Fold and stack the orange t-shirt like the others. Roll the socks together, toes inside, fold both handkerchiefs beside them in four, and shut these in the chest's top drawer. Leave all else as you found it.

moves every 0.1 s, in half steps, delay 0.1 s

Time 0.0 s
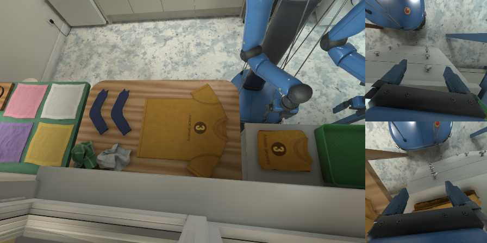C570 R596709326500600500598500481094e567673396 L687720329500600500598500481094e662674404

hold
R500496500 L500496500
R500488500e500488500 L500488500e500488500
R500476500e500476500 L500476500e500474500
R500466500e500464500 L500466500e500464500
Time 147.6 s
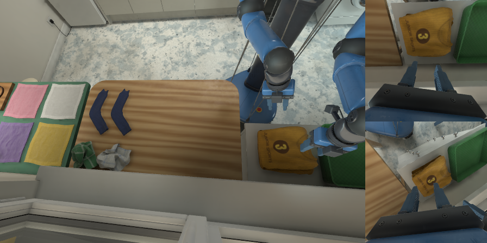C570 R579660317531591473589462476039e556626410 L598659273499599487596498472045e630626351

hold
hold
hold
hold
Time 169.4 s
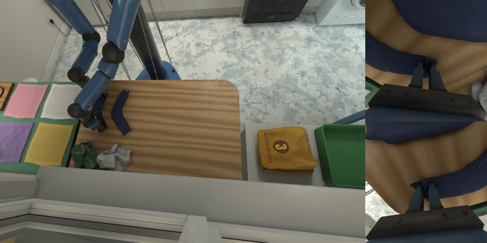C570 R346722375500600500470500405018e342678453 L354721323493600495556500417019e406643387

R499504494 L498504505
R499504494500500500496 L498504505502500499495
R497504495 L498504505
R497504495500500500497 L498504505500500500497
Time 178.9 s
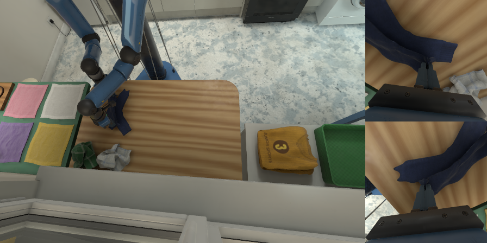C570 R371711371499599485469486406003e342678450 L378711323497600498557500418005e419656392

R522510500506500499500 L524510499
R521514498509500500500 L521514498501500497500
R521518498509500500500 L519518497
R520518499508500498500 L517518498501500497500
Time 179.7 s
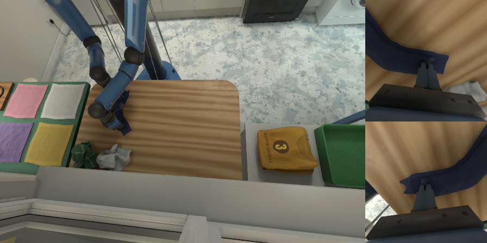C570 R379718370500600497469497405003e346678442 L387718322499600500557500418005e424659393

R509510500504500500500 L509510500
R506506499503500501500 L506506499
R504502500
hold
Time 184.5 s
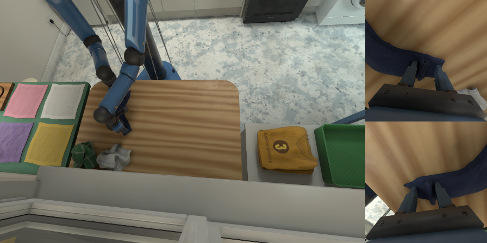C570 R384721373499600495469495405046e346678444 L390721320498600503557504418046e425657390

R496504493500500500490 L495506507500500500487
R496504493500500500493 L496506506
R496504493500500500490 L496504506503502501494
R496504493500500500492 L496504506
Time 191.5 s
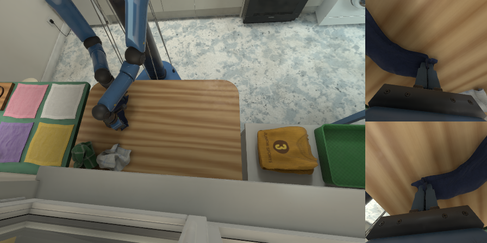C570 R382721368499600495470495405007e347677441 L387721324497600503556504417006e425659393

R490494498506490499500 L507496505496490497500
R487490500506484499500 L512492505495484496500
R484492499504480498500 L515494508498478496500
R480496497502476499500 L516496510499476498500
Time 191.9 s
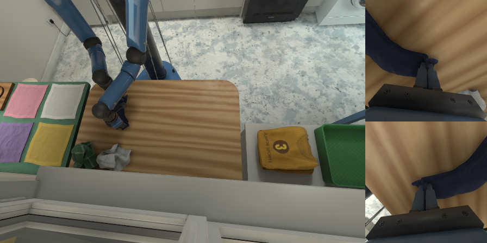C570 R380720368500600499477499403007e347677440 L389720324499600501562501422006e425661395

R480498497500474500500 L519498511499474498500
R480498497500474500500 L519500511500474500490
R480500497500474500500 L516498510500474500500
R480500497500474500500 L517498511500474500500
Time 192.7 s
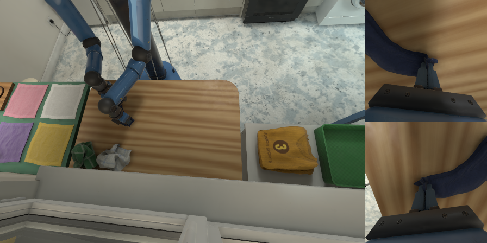C570 R372719366500600500516500401007e346677440 L396719329500600500587500451006e430665401

R484500490500474500500 L514500518500472500500
R484500490498474501500 L514500518502472499500
R484500490498474501500 L513500516502474499500
R484500490500474500500 L513500516500474500500
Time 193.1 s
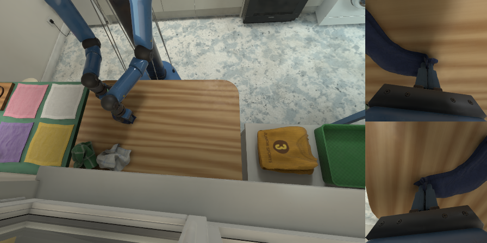C570 R368719364500600500535500406007e345677439 L399719332500600500595500470006e432668405

R486498487500474500500 L512500519500474500500
R488498486500474500500 L511500521500474500500
R488500486500474500500 L508500520500474500500
R488500486500476500500 L508500520500474500500
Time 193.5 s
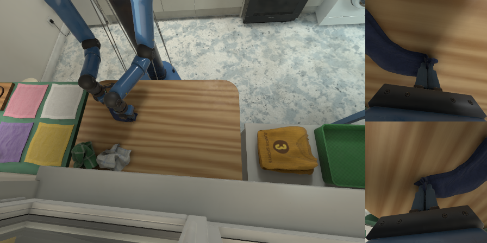C570 R365719361500600500553500415007e345677437 L402719336500600500599500489006e434670409

R488500486500476500500 L506500521500474500500
R488500486500474500500 L506500521500474500500
R490500485500474500500 L506500521502474499500
R492500484500474500500 L506502521502472499500
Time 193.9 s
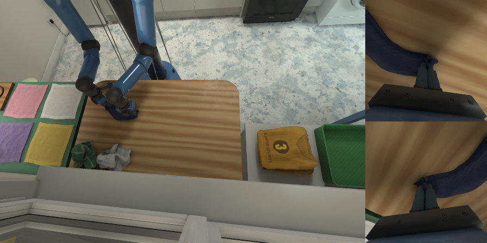C570 R362719358500600500568500427007e345677435 L404719341500600500600500509006e436672413

R494502483500474500500 L505504522500472500500
R494504485498474501500 L503504523500474500500
R495502487498476501500 L502502521500478500500
R496500488500480500500 L501502520500480500500
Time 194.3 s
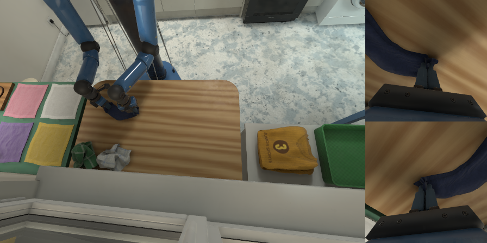C570 R361720355500600500581500442007e345676432 L405720346500600500596500529006e438674417

R497500490500486500500 L500502513500486500500
R497502495500492500500 L502502508500492500500
L501500502500496500500
R500500500
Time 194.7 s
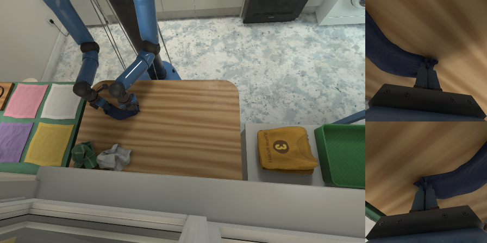C570 R360720353500600500587500451007e346676430 L405720349500600500592500539006e439674420

hold
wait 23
R500502500
L500502500
R500506500499500498500 L500506500499498503500
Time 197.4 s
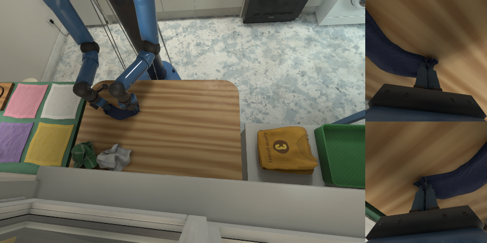C570 R360720353500600500587500452007e346676430 L405720349500600500592500539006e439674420

R500508500498500496500 L501508502498498505500
R500506500498500496500 L501506502
R500506500 L500506500498500501500
R500506500499498498500
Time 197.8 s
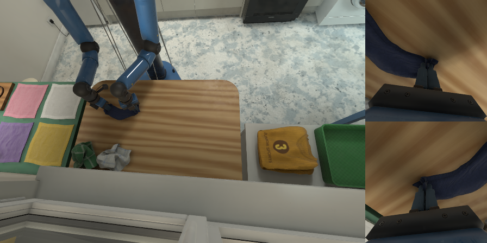C570 R360721353502600498587497451007e345676431 L405721349497600499592503540006e439675421

hold
R500506500500500500500
hold
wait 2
R496506502502500499505 L504506500500500500510
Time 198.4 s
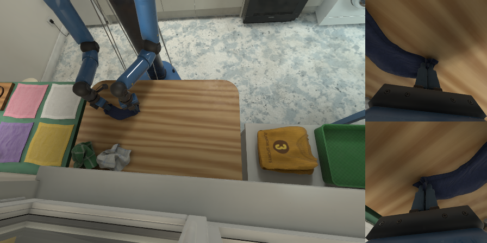C570 R360721353503600498588496452007e345676432 L405721349497600498592503540006e440675421

R495506503502500499509 L508506503
R493506504 L509504504
R493506504501500502508 L509506504502500499518
R491506505 L509506504
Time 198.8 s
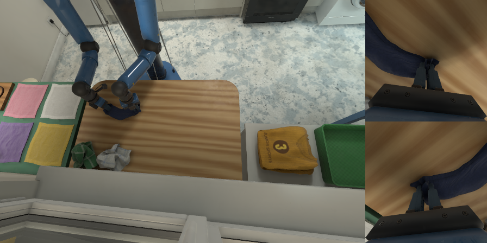C570 R359721353503600498588496452022e345676432 L406721349497600498592504539017e440675422

R491506505500500500507 L508504503502500499508
R491506505 L508504503
R493506504501500502508 L508504503500500500507
R491506505 L509504504
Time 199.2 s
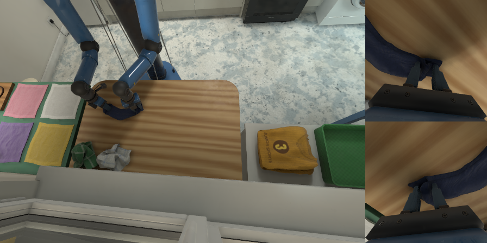C570 R357721354503600498588496452037e344676433 L408721350497600499592504539037e441675423

R494506505501500502508 L509504504500500500508
R492506506 L509504504
R491504505502500499509 L509504504502500499508
R491504505 L509504504
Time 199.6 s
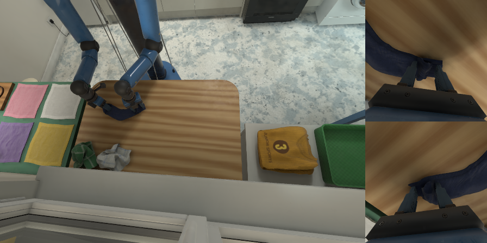C570 R356721355503600498588496452053e344676434 L409721351496600498592504539052e442676424

R493504504 L508506503
R495504503501500502500 L505504502
hold
hold
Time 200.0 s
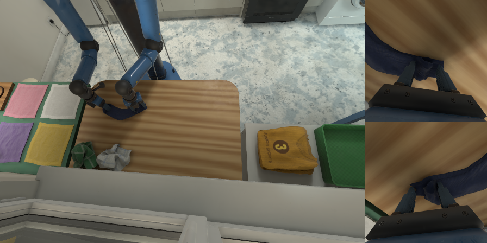C570 R355721355504600498588496452055e344677435 L410721351497600499592504539054e442676425

hold
L503504501
R496502502502500504500 L504502503501500497500
R493500504503500505500 L506500504502500495500
R492498506504500507500 L511498503502500495500
R488498508 L514498506
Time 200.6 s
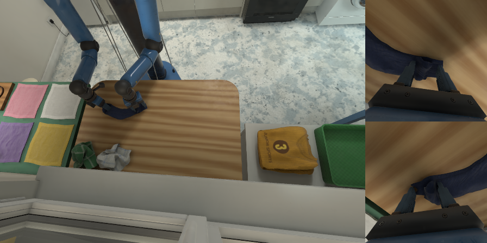C570 R354721356502600499588498452055e344677435 L411721352499600500592501539054e442676425

R484500508 L515500508
R482500509 L517500507
R482500509 L517500507
R482502509 L515502508
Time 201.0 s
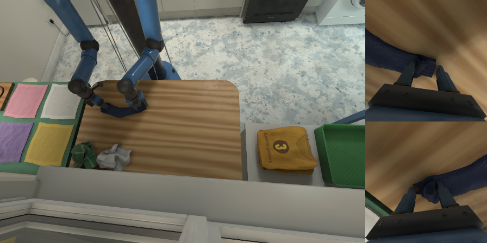C570 R351721358500600499588500452055e343677436 L415721353499600500592501539054e443676426

R482502509 L517502507
R484500508 L518500509
R484500508501500502496 L518500509
R485498510 L517496507
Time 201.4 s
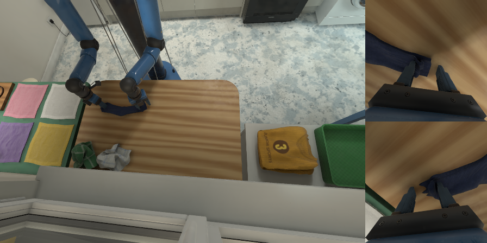C570 R347721359500600499588500452055e343677438 L418721355499600500592501539054e444677429

R487494509498500501489 L514492506499500498494
R489486505 L513484504498500496500
R491480505496500502494 L512478505496500497491
R495480503494500501500 L514474502495504498500
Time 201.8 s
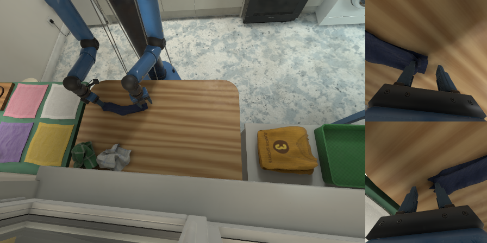C570 R345719361500600498588500452039e342677440 L421718356501600499592500539054e445677431

R496482502491500496500 L520472499492510497490
R500484500490500489500 L527470495490520498500
R504486498488498486496 L532468492489526497500
R505486497487498484500 L534468492487528497500
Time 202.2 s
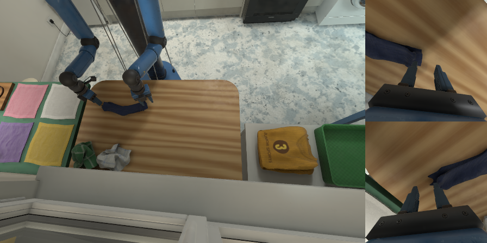C570 R344715361504600491588492453034e342678443 L426712355501600492596501529044e446677433

R506486499487498484500 L534468492487528497500
R506484499487500484500 L535468489487528497500
R505484497487500484496 L535468489487528497497
R505488497488498486500 L529472492489526497500
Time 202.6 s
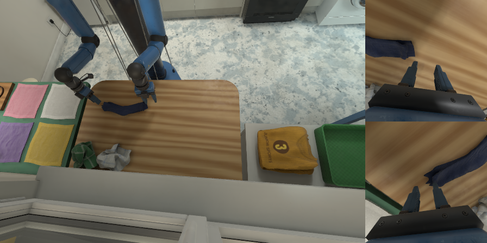C570 R345712361517597482586477455030e342678447 L434705353500598482600501508044e448678436

R504488498489498488500 L524476494492522497500
R503492501493500490500 L518484495495516498500
R503496501495500494500 L512490496496510500500
R502498499
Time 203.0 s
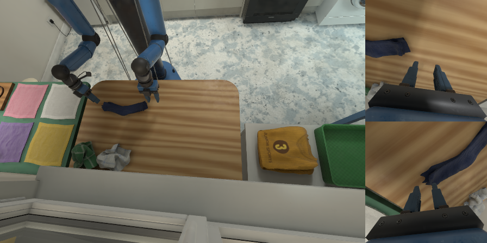C570 R346710361525594475584467457030e342678451 L439700352498597477600500493041e449678437

hold
L500498500
hold
hold
hold
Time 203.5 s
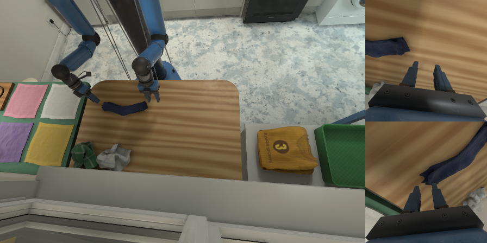C570 R346709361525593474584466458030e342678451 L439700352498597476600500492041e449678437

R502502499501498502500
R506504499505496504500
R510506497508494507500
R513510495510492511500
R520514494512490514500
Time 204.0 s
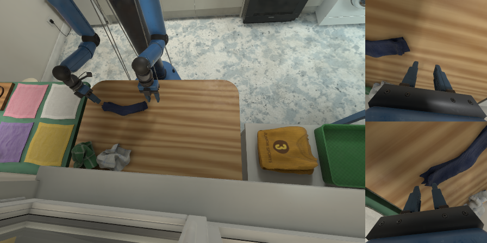C570 R347710360523595478586470459030e342678449 L439700352498597476600500492041e449678437

R523514493513490516500
R523516493515488517500
R523516493515488517500
R521514494513488516500
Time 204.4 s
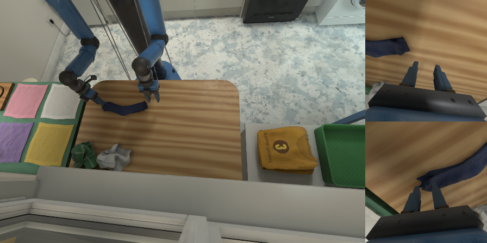C570 R352714359513599490592484464030e342678442 L439700352498597476600500492041e449678437

R518514495511490512500
R510516497508496507500
R504516498
R501516502500500500500
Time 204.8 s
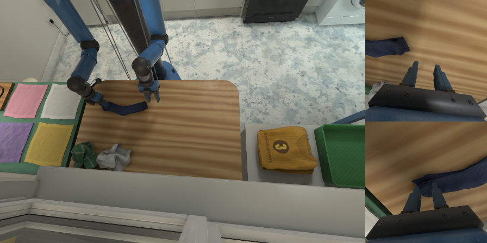C570 R356717357504600499595496469030e344677435 L439700352498597476600500492041e449678437

R501516502
R500514500
R500512500
R500508500
